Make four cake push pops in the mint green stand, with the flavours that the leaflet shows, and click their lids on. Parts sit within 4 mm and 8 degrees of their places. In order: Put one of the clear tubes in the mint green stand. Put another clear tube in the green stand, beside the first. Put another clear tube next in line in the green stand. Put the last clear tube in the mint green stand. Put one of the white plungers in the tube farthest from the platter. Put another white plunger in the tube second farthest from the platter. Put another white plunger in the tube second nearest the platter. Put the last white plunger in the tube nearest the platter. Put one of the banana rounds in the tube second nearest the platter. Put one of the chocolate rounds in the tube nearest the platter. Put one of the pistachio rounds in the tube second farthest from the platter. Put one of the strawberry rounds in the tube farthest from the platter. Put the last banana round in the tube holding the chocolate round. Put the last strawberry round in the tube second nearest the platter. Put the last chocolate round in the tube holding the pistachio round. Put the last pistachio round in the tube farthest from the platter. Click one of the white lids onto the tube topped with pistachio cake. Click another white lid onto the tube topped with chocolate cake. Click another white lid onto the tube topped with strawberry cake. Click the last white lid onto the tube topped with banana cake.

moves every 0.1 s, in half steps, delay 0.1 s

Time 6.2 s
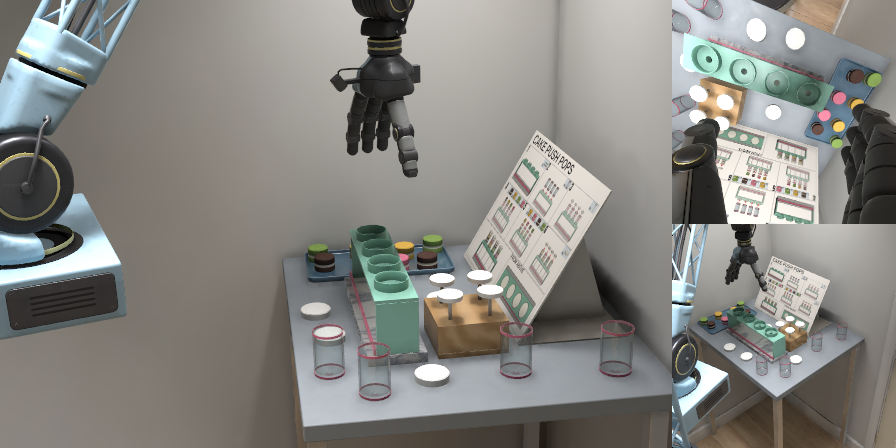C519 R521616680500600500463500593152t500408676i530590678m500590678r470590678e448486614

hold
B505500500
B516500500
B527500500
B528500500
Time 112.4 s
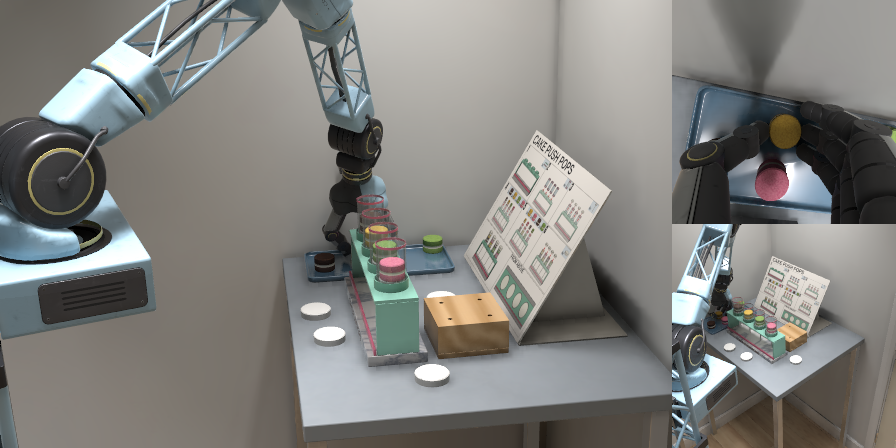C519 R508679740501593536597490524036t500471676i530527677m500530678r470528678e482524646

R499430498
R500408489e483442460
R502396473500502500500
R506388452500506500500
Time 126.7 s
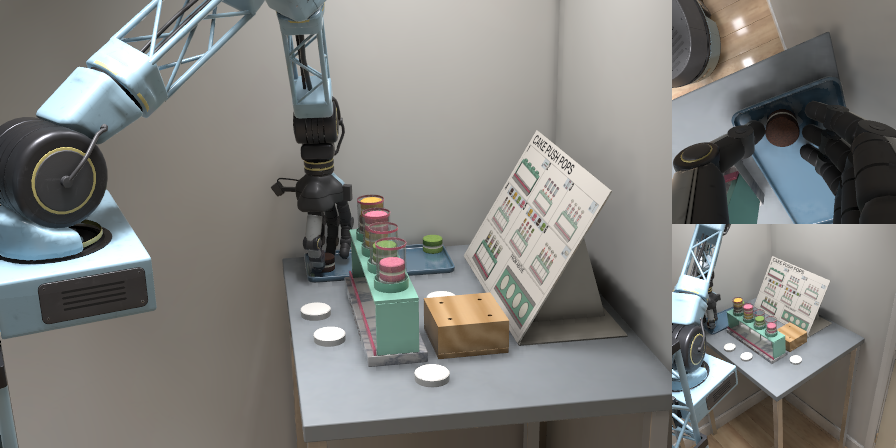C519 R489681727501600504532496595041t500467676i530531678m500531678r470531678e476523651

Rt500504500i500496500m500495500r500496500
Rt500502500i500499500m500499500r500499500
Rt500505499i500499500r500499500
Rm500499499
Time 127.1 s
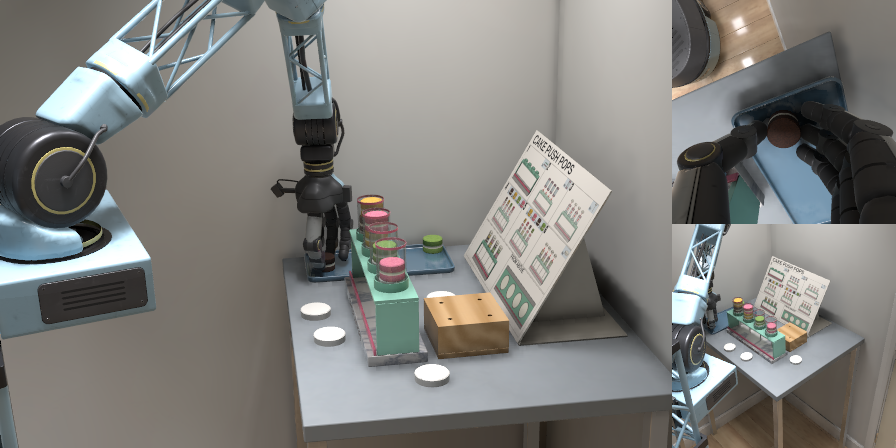C519 R489681727501600504532496595039t500468676i530529678m500531678r470529678e476523651

Rt500505499i500498500m500496499r500498500
Rm500495499
hold
R500492500t500504499i500498499m500494499r500498499
R500478500i500499500
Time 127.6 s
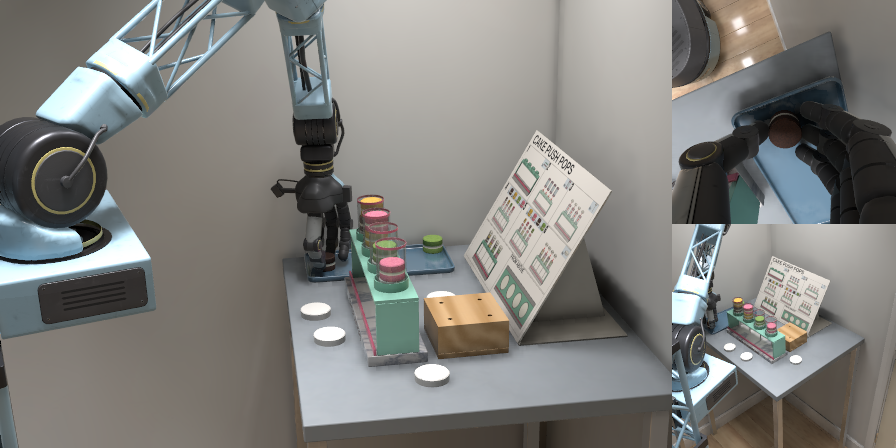C519 R489681727501600504532496595037t500470675i530527678m500530678r470527678e476522651

R500456500i500499500r500499500e500476478
R499432498
R502410490500504500500
R506396473498510501500i500499500r500499500
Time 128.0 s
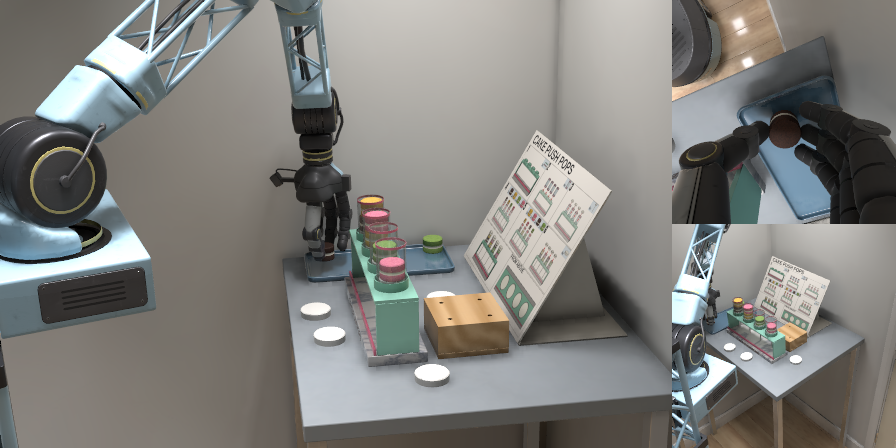C519 R489671727501600504532496595035t500471675i530526677m500530678r470526678e474515645

R511388454498518501500
R516388436498524501500
R520390424500530500500
R523396416501534502500e462424410
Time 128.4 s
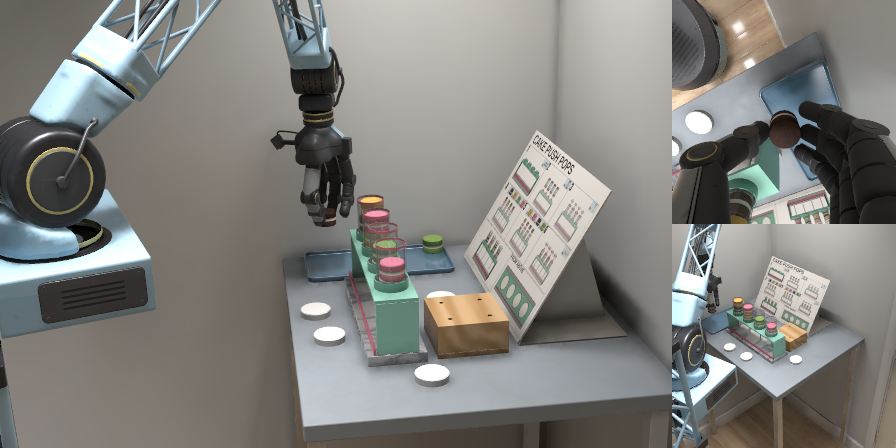C519 R492646715503600504547496588035t500471675i530525677m500529678r470525678e467498631

R527406406499538503500e460432411
R533420399499542503500t500503500e458440418
R537438393498546501500e456446427
R542458384498552501500
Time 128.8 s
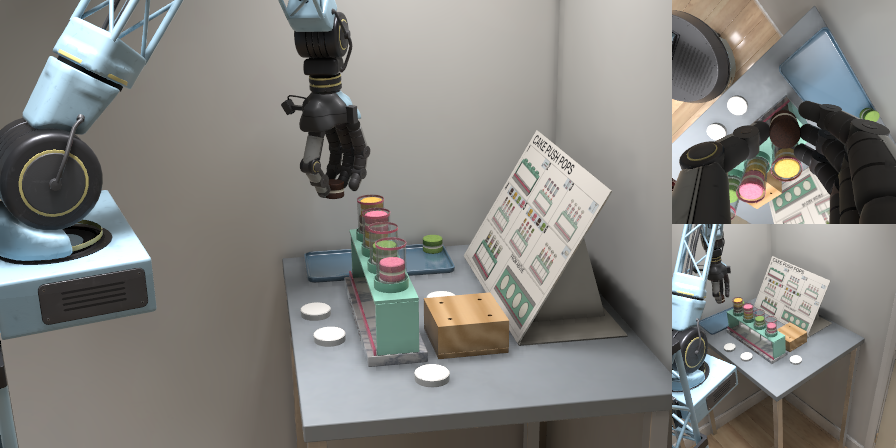C519 R497631699503600504567495574034t500471675i530525677m500529678r470525678e458485614

R550478377498556501500m500497499
R556492372498558501500t500501499i500501500
R556502372498558501500t500501500m500497500r500501501
R555506374498558501500r500501500
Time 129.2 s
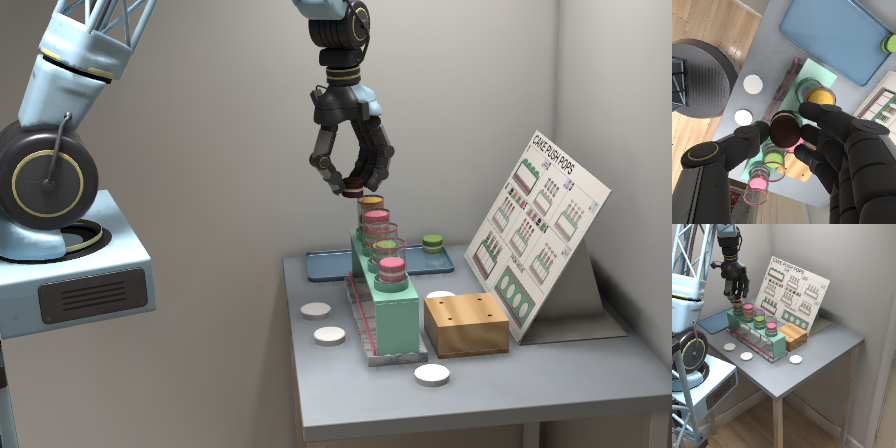C519 R509627671504600502592496539035t500471676i530526677m500529678r470525678e452479603

R548508393500552500500t500501500
R537506419500538500500t500501500
R522506449498524501500m500498499
hold
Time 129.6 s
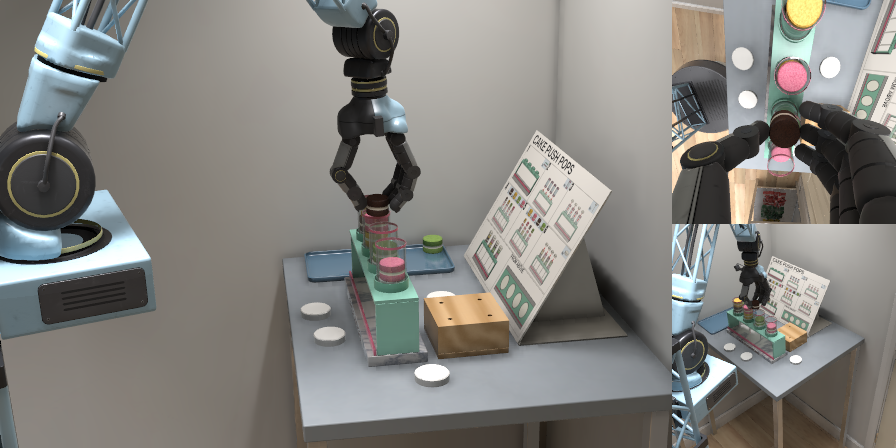C519 R516628654504600501599496513035t500470676i530526677m500529678r470526678e452478598

Rt500501500
hold
hold
R502514499
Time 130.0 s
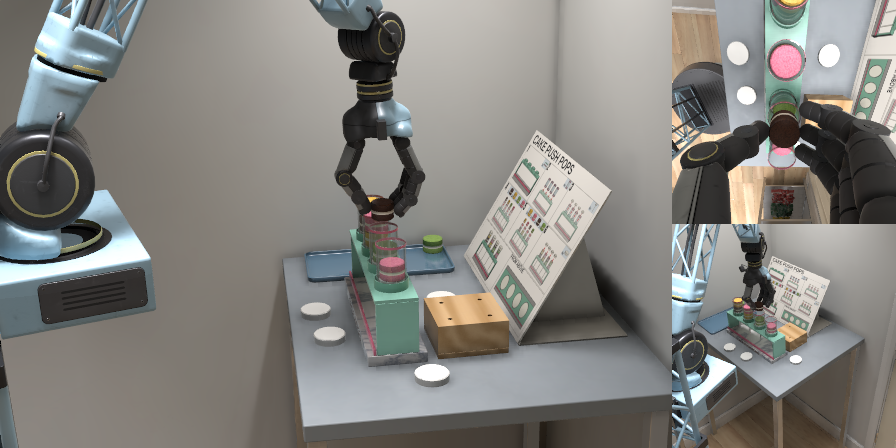C519 R517629653503600500599497510035t500470676i530526677m500529678r470526678e452478599

R502528499
R502534499t500501500m500499500
R500528500t500499500m500501500
R497516499i500501500r500501500
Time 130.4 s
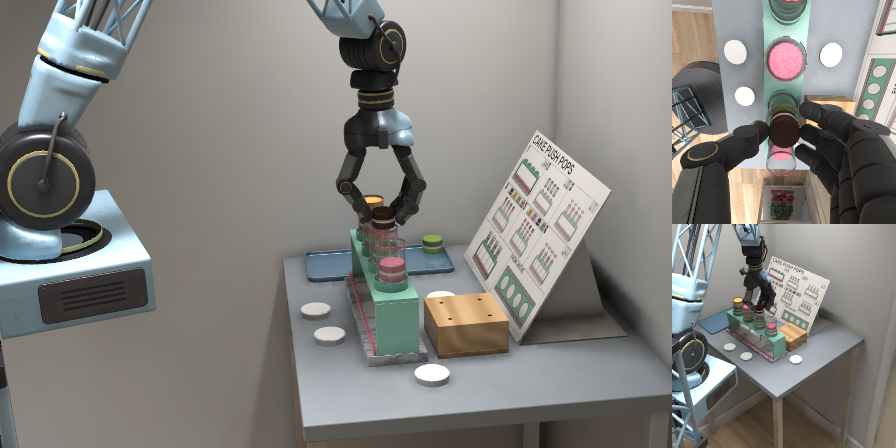C519 R517634653503600500599497511036t500470676i530526677m500529678r470526678e455480601

Rt500499500i500502500m500501500r500502500
Rt500498500m500501500
Rt500496500i500504500m500503500r500504500
Rt500496500i500504500m500504500r500504500
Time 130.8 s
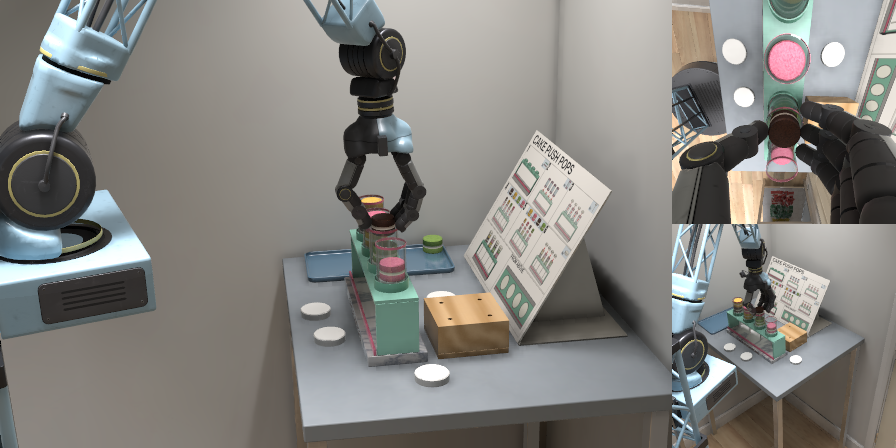C519 R517635653503600500599497511039t500468676i530528678m500531678r470528678e456480601

Rm500503500r500504500
Ri500502500m500501499r500503500
R500496500t500498499i500503500m500501499r500503500
R500490500t500496499i500505500m500503500r500505500
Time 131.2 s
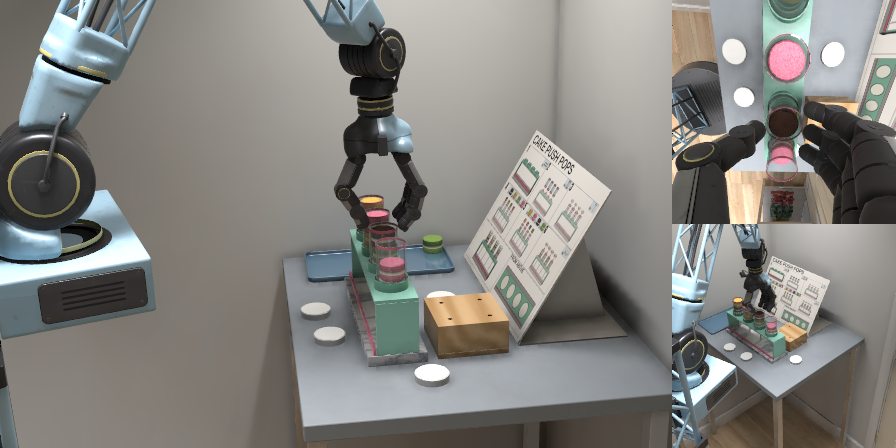C519 R517635653503600500599497511045t500465676i530532678m500534678r470532678e456480601

R500480500
R500468500t500497500
R502462506497496499500i500502500e484490487
R505460513493486499500e488494497
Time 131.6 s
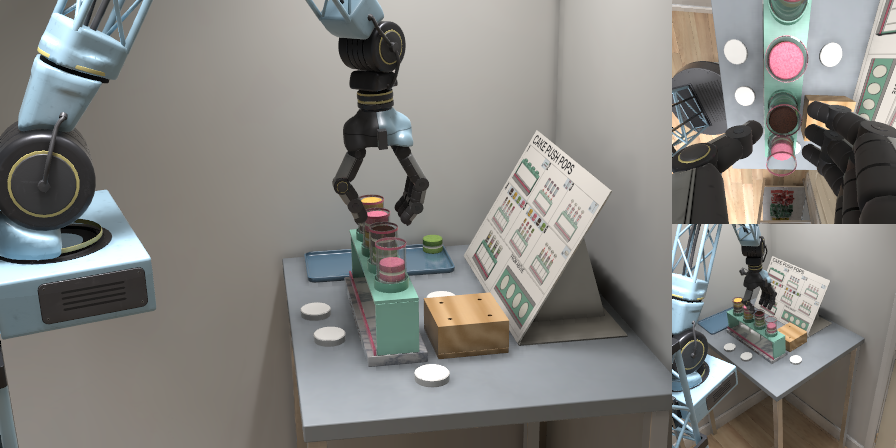C519 R517629653504600500599496511052t500461676i530536678m500536678r470536678e453478599

R511468530490468498500
R520482552490446498500
R526500571490426498500
R532514580490414496500
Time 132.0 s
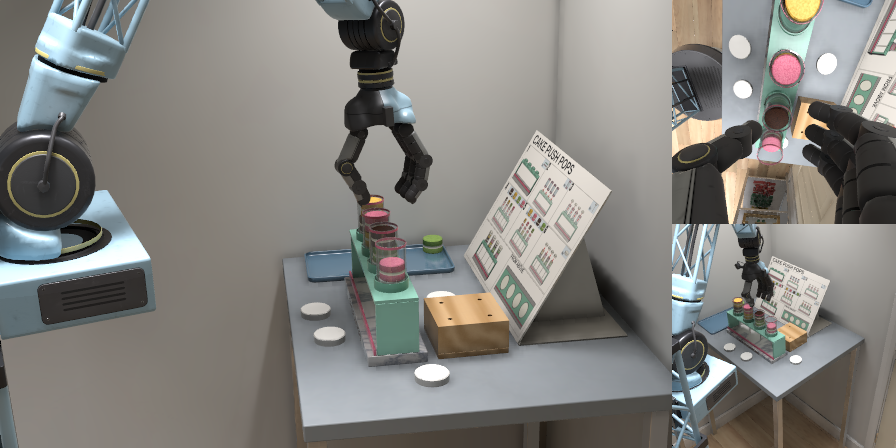C519 R520625660506600496593496537052t500461676i530537678m500537678r470537678e455480602

R535526587493406494500
R533534593495400493500
R534542594497396493500e568550523
R533546597499394492500e571556520
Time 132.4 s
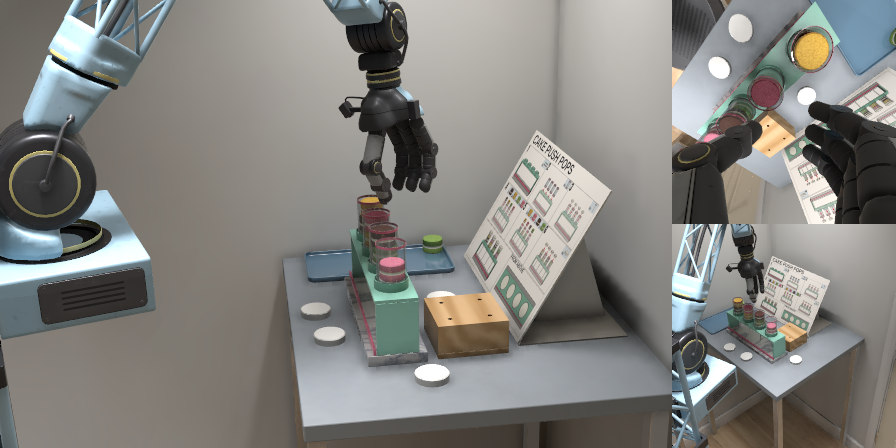C519 R526630678512599496550497587052t500461676i530537678m500537678r470537678e468489608

R533552599501394491500e573562519
R532556600501394491500e574570516
R530558596503398492500e578576510
R528556590506404493500e580580503
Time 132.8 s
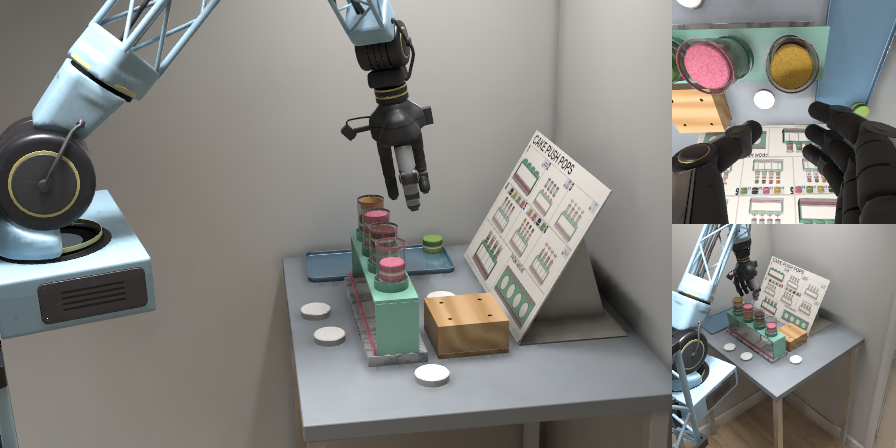C519 R533641698516598506478498598052t500461676i530537678m500537678r470537678e483504612

R525554585506408493500e578586499
R524552581507412495500
R525550579507416495500
R525546574507422497500
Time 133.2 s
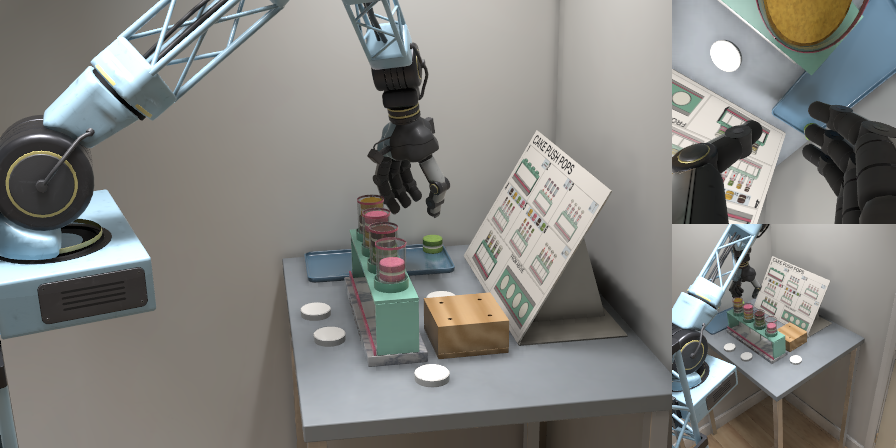C519 R538653717511598519420497560052t500461676i530537678m500537678r470537678e499522612

R522546573506424498500
R522546573506426499500
R522544571504426500500
R521542569504430500500e536624533
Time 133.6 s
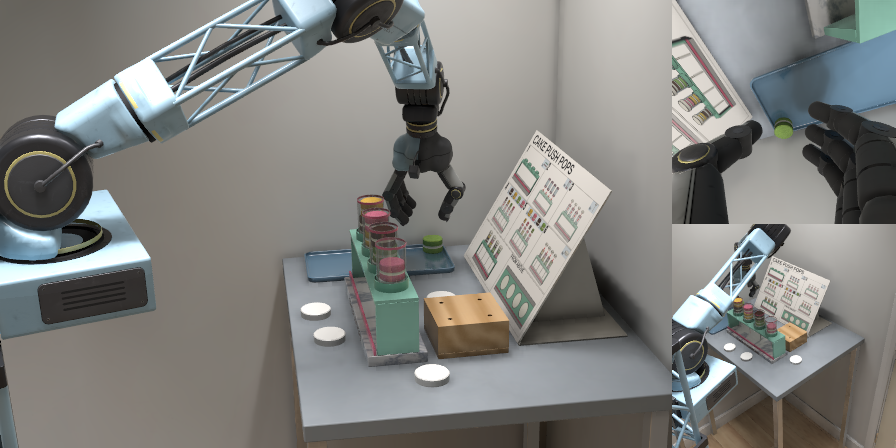C519 R542660730501597524402496518052t500461676i530537678m500537678r470537678e510546615

R518542568504432498500e522618547
R518540562504438498500e510606554
R514532553502446499500
R509518531502468499500
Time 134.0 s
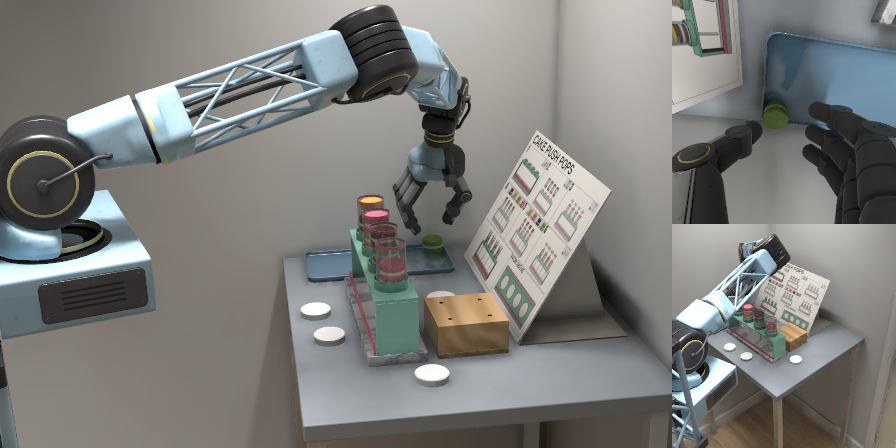C519 R546668743489597524404496473052t500461676i530537678m500537678r470537678e512568626

R504506514
R500498500501498497500
R499498498
hold
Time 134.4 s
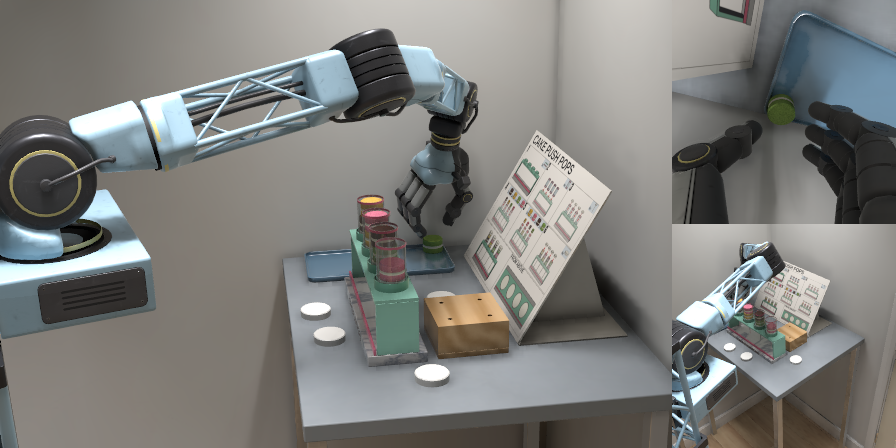C519 R546670746488597523407497463052t500461676i530537678m500537678r470537678e512570628

R501512502
R502534506
R501552508t500503500i500498500m500497500r500497500
R501552506t500505500i500494500m500495500r500495500
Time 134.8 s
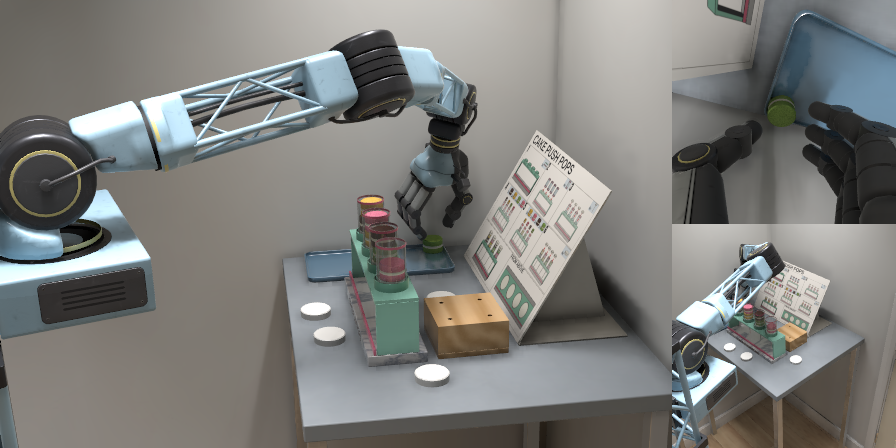C519 R547676747488597523407497463051t500461676i530537678m500536678r470536678e512574630

R498536501i500491500m500495500
R499516498t500505500i500496500m500495500r500496500
Rt500505500i500496500m500495500r500496500
R500500500t500505500i500497500m500496500r500496500
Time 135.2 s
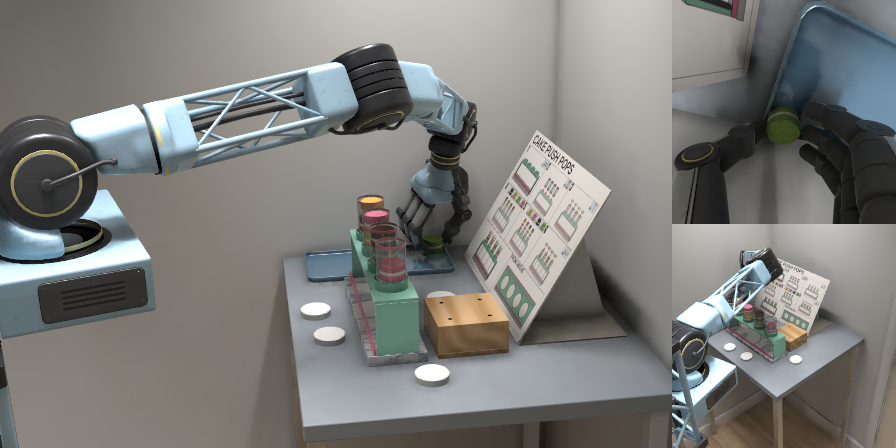C519 R546681747488597523407497463041t500466676i530530678m500531678r470531678e512576631

Rt500502500i500499500m500499500r500500501
Rt500504499i500499500m500498499r500499500
hold
Rt500505499i500497500m500495499r500497499
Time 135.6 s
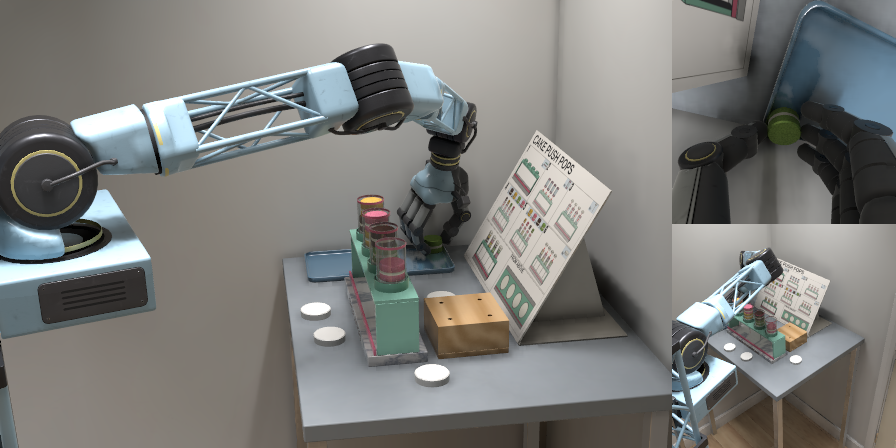C519 R546681747488597523407497463038t500469676i530528678m500530678r470529678e512576631

hold
R500498500
R500486500t500504499m500495499
R500470500t500504499i500499500m500494499r500499500
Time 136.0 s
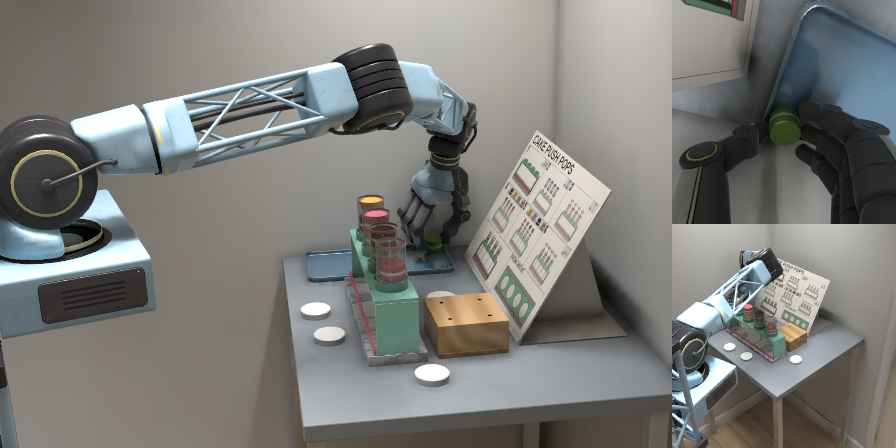C519 R546679747488597523407497463036t500470675i530525678m500529678r470527677e512576631

R500444500
R498424496500502500500e500458485
R494414476500518500500e505434456
R489418453500540500500
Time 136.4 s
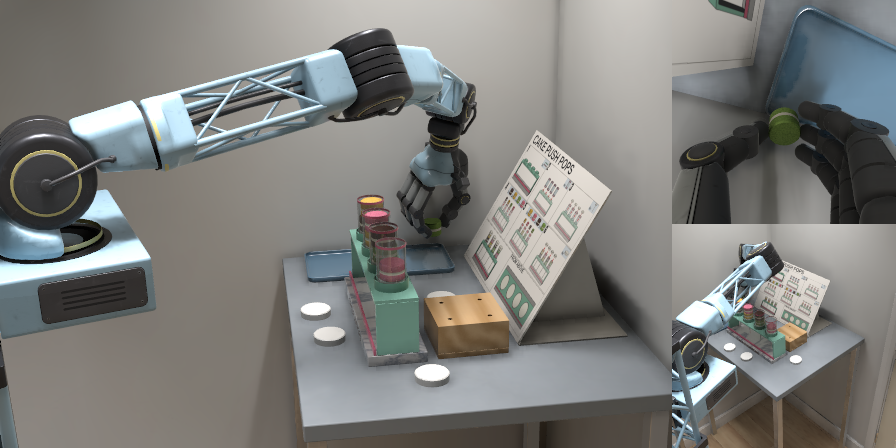C519 R546665745490597524404497471034t500471675i530525678m500528678r470526677e512567627

R485430430500558500500m500496499
R482442421501566502500
R480452417501570502500t500503499
R479458415501570502500t500502500
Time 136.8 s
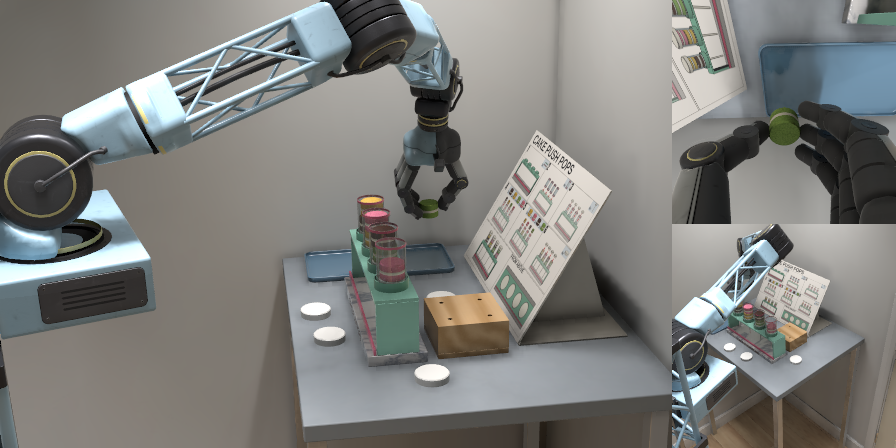C519 R543655731500596527401497510034t500471675i530525678m500528678r470526677e510542612

R478460418499570503500
R478462418499572503500
R480464417498574501500e433390485
R479464415498574501500i500501500m500497499
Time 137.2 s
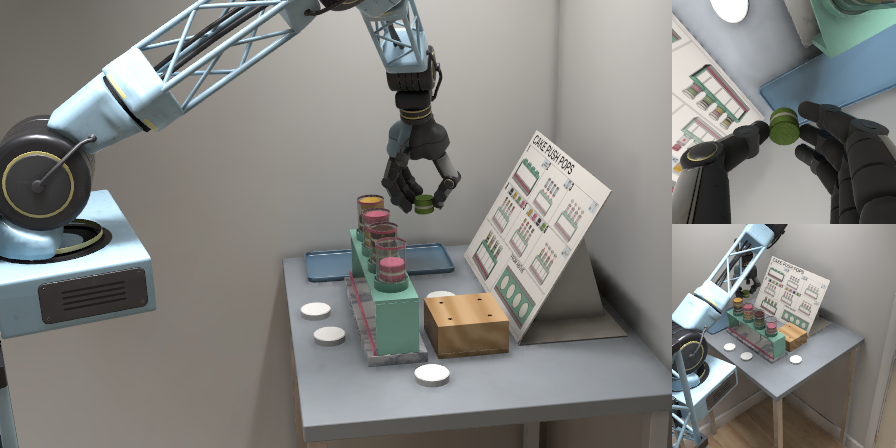C519 R538646712514596523422497562034t500471676i530525678m500528678r470526677e498518606

R478464412498576501500t500501500m500497500r500501501
R477462410498580501500m500498500
R475460406498584501500
R476460402498588501500
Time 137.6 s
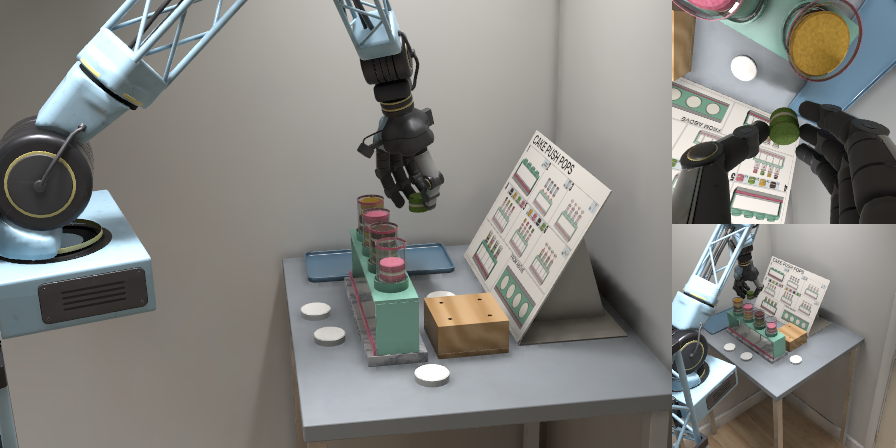C519 R534639694524596513467496594035t500470676i530526678m500528678r470527678e480499607

R476462397498592501500t500501500
R472462394498596501500
R471464391498598501500
R472468388498598501500t500501500e439460494
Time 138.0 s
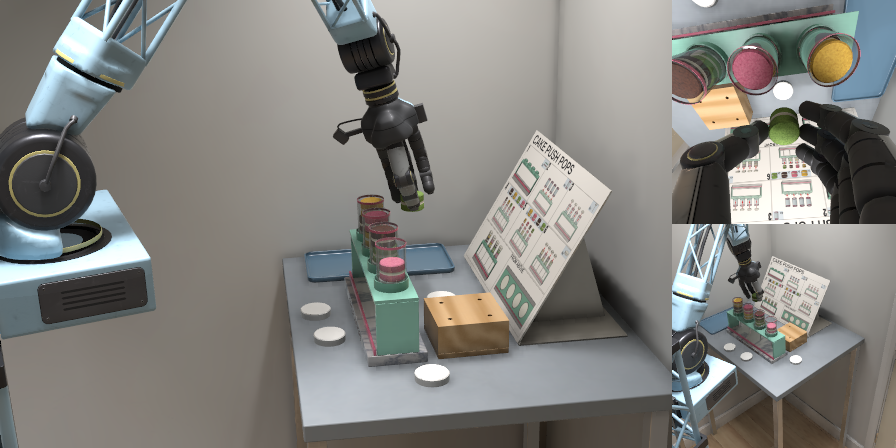C519 R529631672526596496532495595035t500470676i530526678m500528678r470527678e463486607

R474472387496598502500e451468488
R472480388496598502500
R470486389498598501500
R470496389498596501500
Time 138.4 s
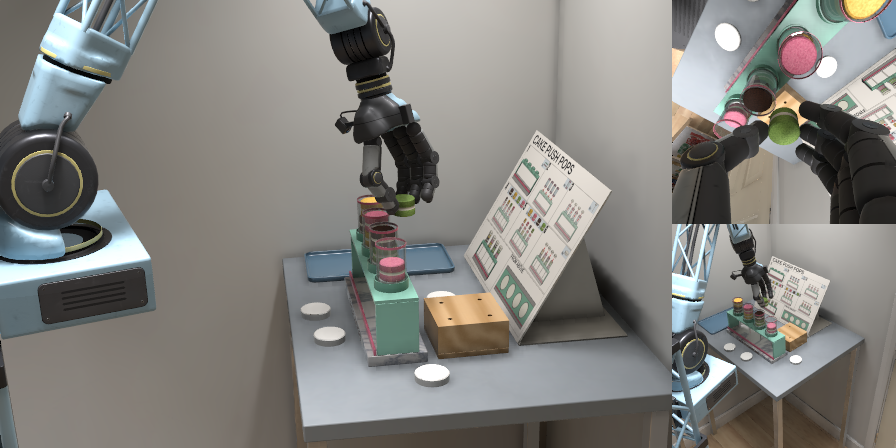C519 R524628652519597483579495561035t500470676i530526678m500528678r470527678e453480605

R473502396499588503500
R480504417499570503500
R485504445497548503500
R493502473496524502500
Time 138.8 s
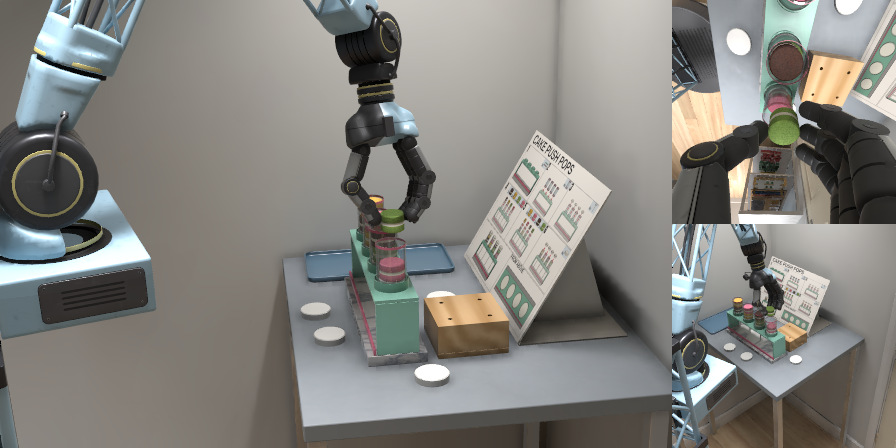C519 R519628634508597476599496515035t500470676i530526678m500528678r470527678e450478602

hold
hold
hold
R499510503
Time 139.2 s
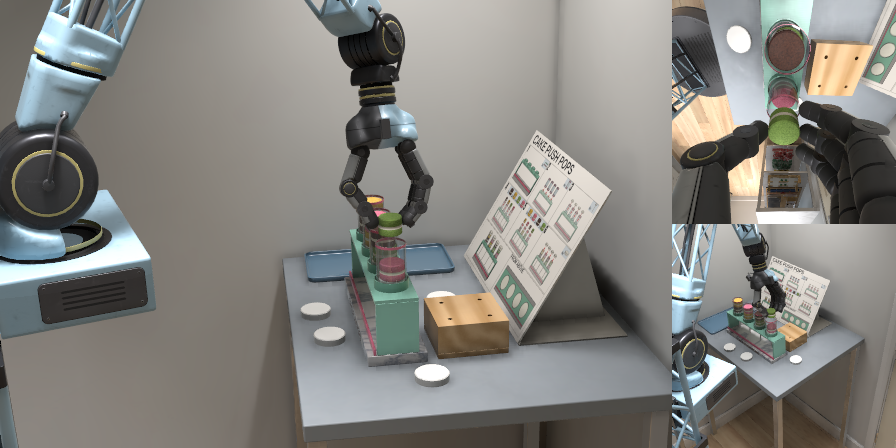C519 R519628633507596474599496511035t500469676i530526678m500528678r470527678e450478602

R499522503
R499528503
R500524500t500501500m500499500
R500520500t500501500
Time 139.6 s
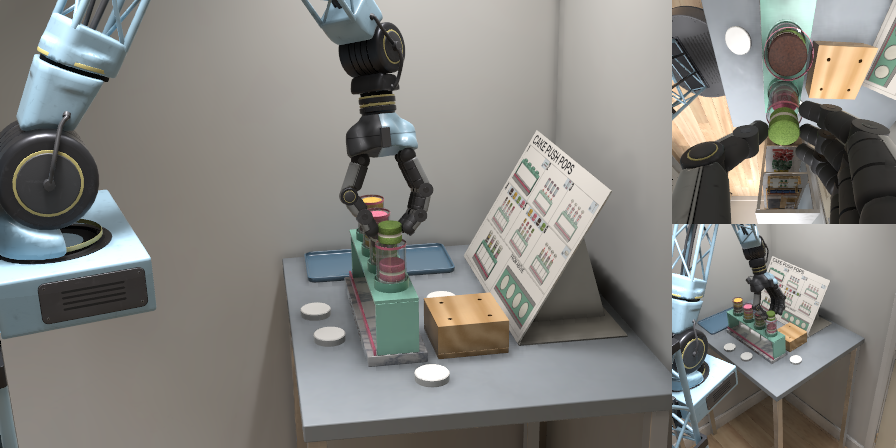C519 R519633634506596474599497512036t500469676i530526678m500529679r470527678e453480604

R500518500t500499500m500501500
R500512500i500501500r500501500
Rt500498500i500502500m500501500r500502500
Rm500501500
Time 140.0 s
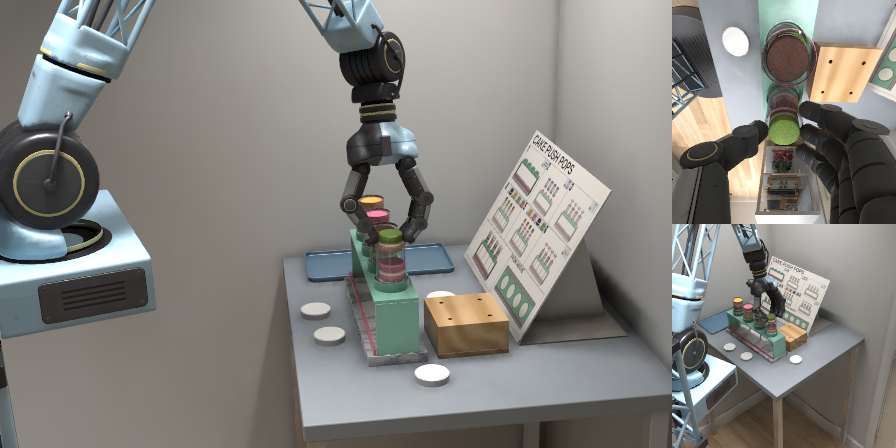C519 R519635634506596474599496512038t500468677i530527678m500530679r470528678e455481605

Rt500497500i500504500m500503500r500504500
Rt500496500i500505500m500504500r500505500
Rr500504500
Rm500501499
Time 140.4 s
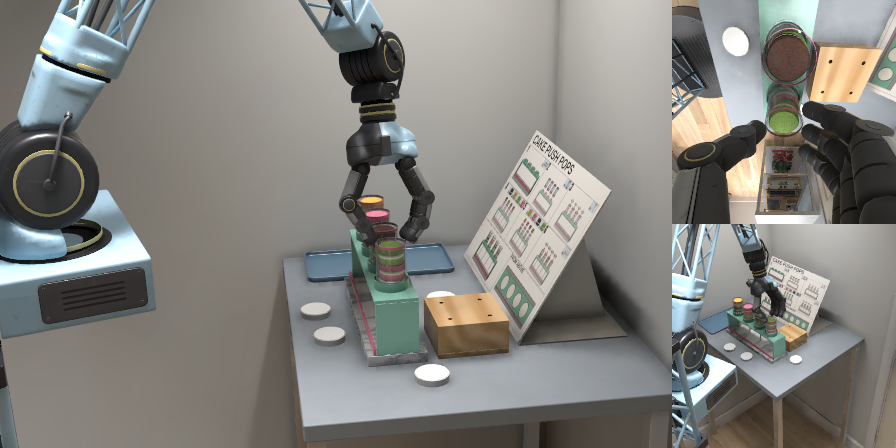C519 R519635634506596474599496512045t500465677i530531678m500533679r470533678e455481605

R500496500t500499499i500502500m500501499
R500490500t500496499i500505500m500504499r500504499
R500480500t500493499i500509500m500508500r500508499
R499468498t500490500i500511500m500510500r500511500
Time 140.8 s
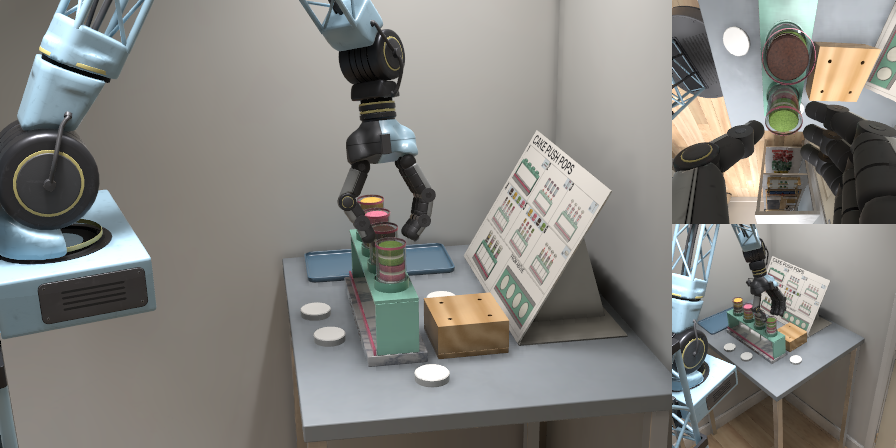C519 R519633634507596474599496512055t500460676i530538678m500538678r470538678e453480604

R500466496512500503500
R502474490530502509500e474480455
R507484482540502511500e477482451
R518504466527504506500e496494471
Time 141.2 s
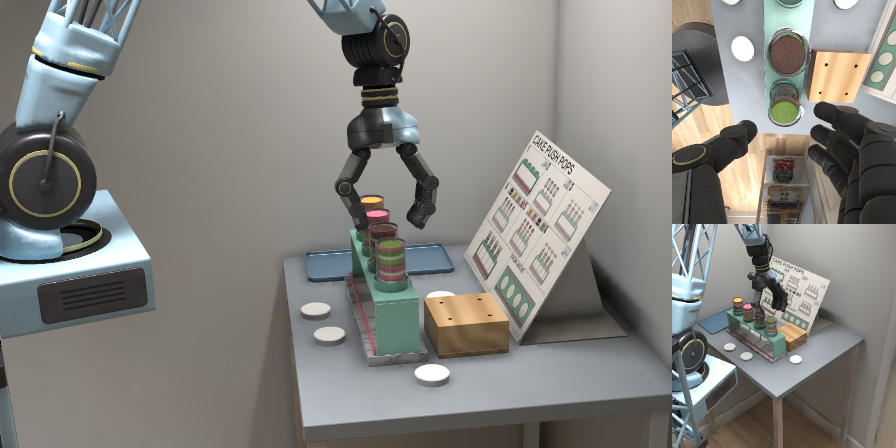C519 R520628632502600492599499511066t500454676i530544678m500544678r470544678e449476597

R529526451507504501500e521508489
R539562433504506500500e555524485
R545590422512508502500e576536479
R543614417512510502500e594550482
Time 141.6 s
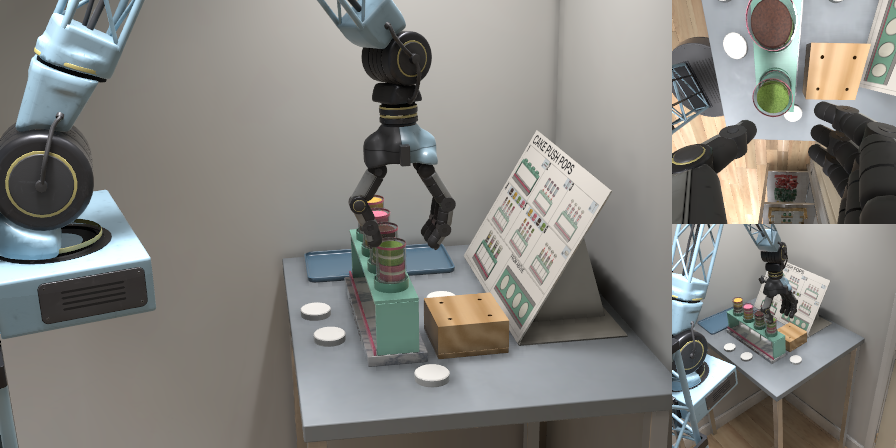C519 R526639621501600496600500507066t500454676i530544678m500544678r470545678e458480594

R540628424506508499500e603564491
R530636444502508499500
R522634456502506499500
R511610469
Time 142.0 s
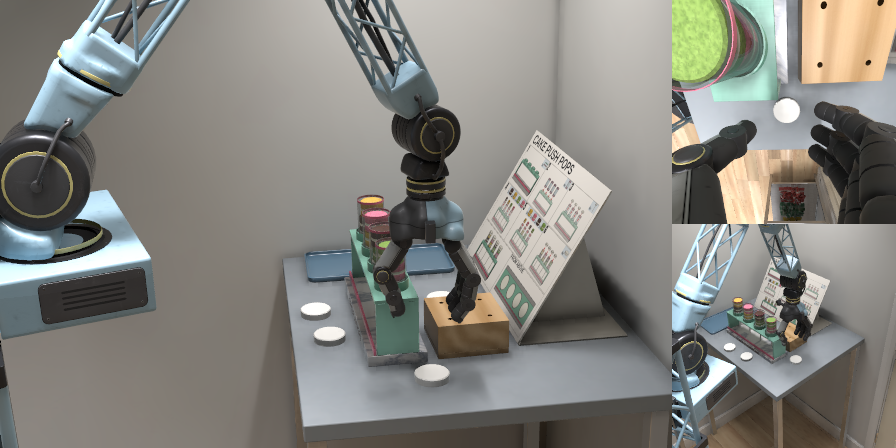C519 R533665608499600499600501501067t500454676i530544678m500544678r470545678e478494593

R504580483501500497500
R499540494501498497500
R499514498
hold
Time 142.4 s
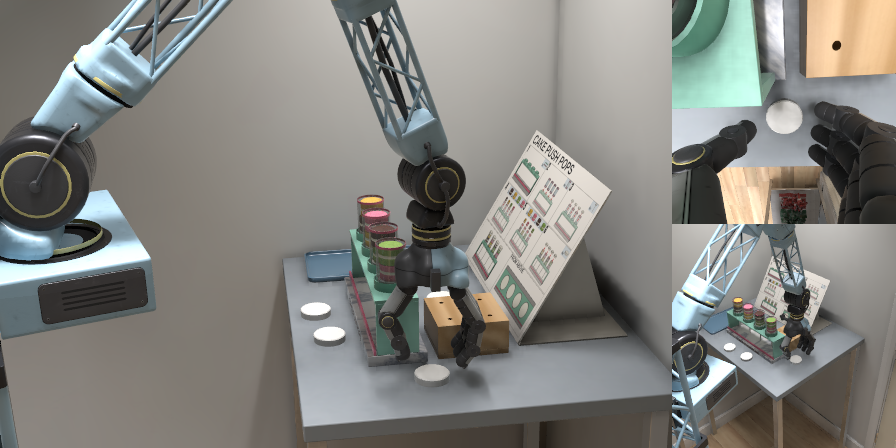C519 R533675606500600500600500502067t500454676i530544678m500544678r470545678e486501593

hold
hold
R500524500
R501546502t500502500i500499500m500499500r500498500
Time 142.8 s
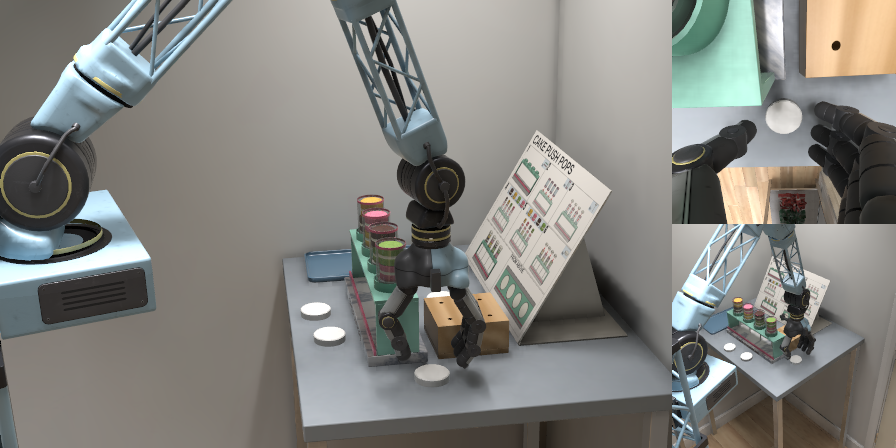C519 R533676606500600500600500502067t500454676i530544678m500544678r470545678e486502593

R501554502t500505500i500495500m500495500r500495500
R503540501t500509500i500492500m500492500r500491500
R497522499t500505500i500490500m500490500r500495500
Rt500505500i500495500m500495500r500495500
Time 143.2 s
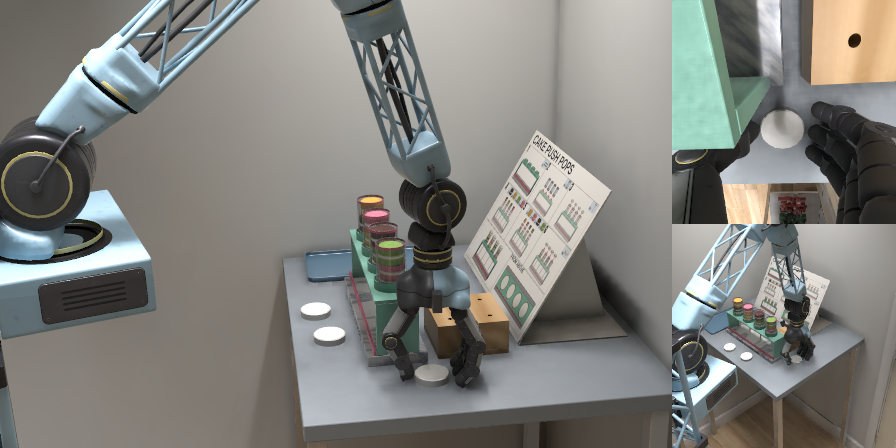C519 R533684606500600500600500502053t500460676i530536678m500537678r470539678e491507595

Rt500505500i500496500m500496500r500495500
Rt500501500m500501500
Rr500495500
Rt500504499m500498500r500501500
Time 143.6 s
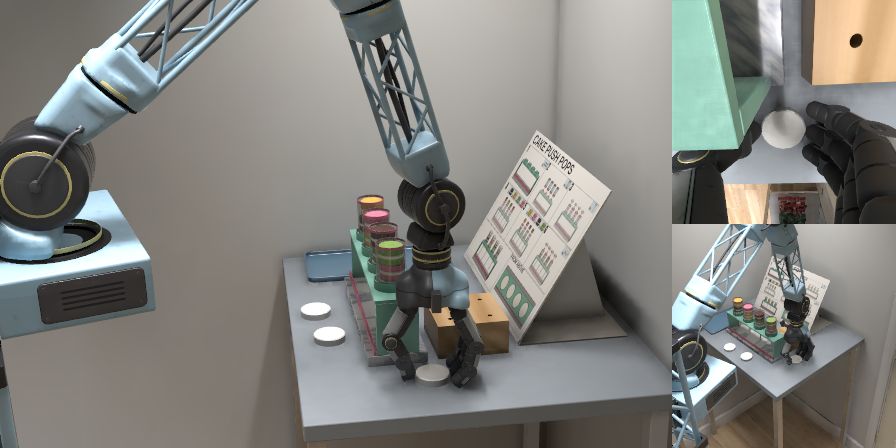C519 R533684606500600500600500502053t500461676i530534678m500537678r470536678e491507595

Rt500508499i500498500m500495500r500499500
Rt500511498i500497500m500494500r500498500
Rm500494499
R498500501t500510498i500496499m500493499r500496499
R500486500
R500462500m500490499r500496500
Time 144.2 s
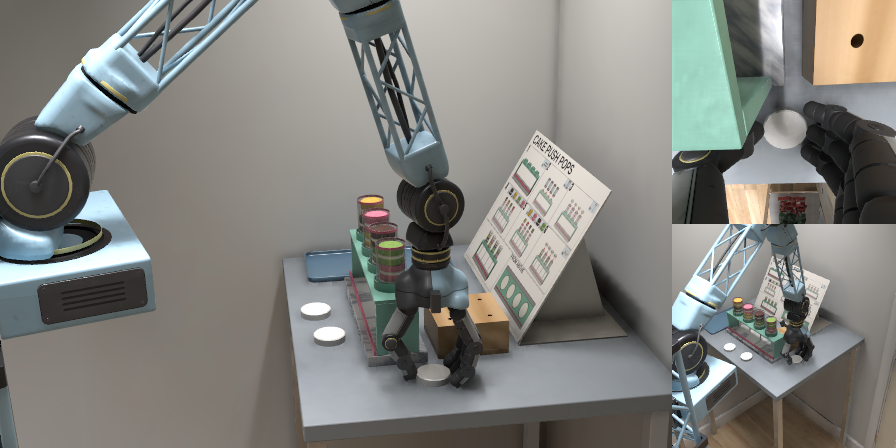C519 R533682606500600500600500502051t500464675i530529677m500539678r470532677e491507595

R499432498
R496406502
R496390506t500506499r500499500
R491378515501498502500m500491498
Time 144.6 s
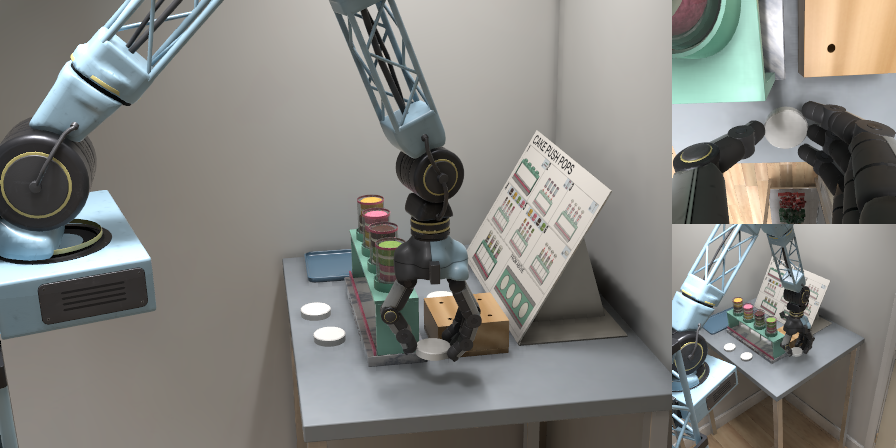C519 R533666607501600500600499502050t500465675i530529677m500539679r470530678e479495592

R486370523501496502500t500505500i500500501m500491499r500501500
R482370529501494502500t500504500
R479378537500494500500m500492499
R475396548499494503500t500504499i500501500r500501500
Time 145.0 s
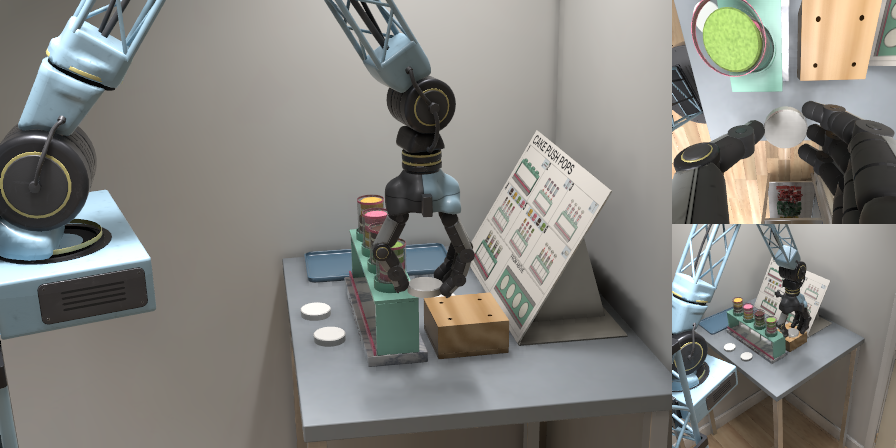C519 R529638613501600500600499506051t500464676i530529678m500538679r470531678e460481590

R470420558499494503500t500503499m500493499r500502500
R467448566499494503500t500502499
R463478572i500501500m500494499
R464496570501496502500t500504499m500492498
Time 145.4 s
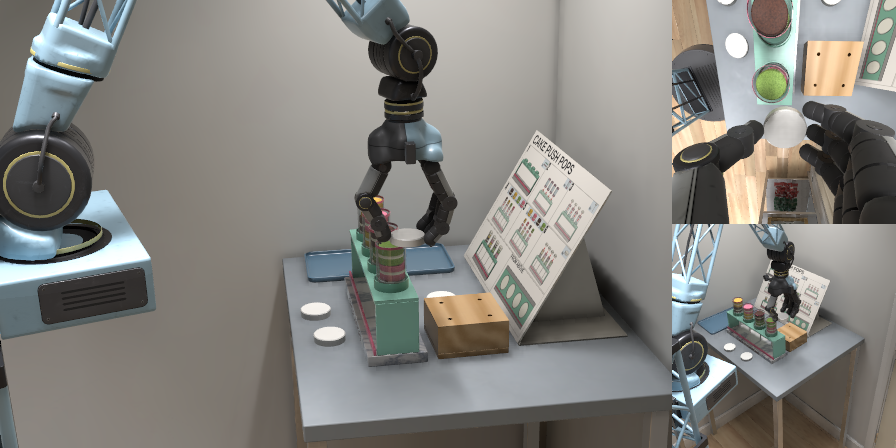C519 R523629624500600500600500509051t500463676i530530677m500538679r470533678e449476593

R470508558t500506499i500499500m500491498r500499500
R483506536500498500500t500507499r500498500
R492504517t500508499i500498500
hold
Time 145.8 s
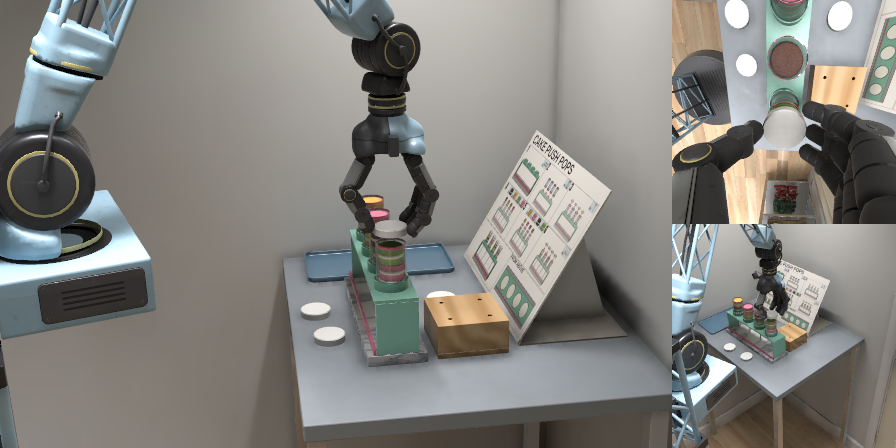C519 R519630633500600499599500510050t500463676i530529677m500537678r470531678e449476596

Rt500506499m500492499
Rt500505499i500501500m500493499r500501500
R499502498t500503499i500502500
R499516498m500493499r500502500
